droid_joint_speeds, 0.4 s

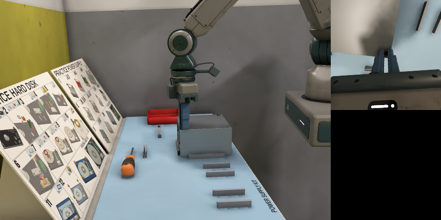R joints -54 41 -38 107 37 44 153, 506 214 111, 0 1 -100, -38 92 1, 7. Torso joints 549. Base. Camera 422 1097 369, 15 -96 -24, -99 -14 -3

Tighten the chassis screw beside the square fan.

[-0.05, 0.04, -0.07, -0.02, 0.05, 0.06, 0.31, 0.80, 0.000, 0.000, 0.000, 0.002]
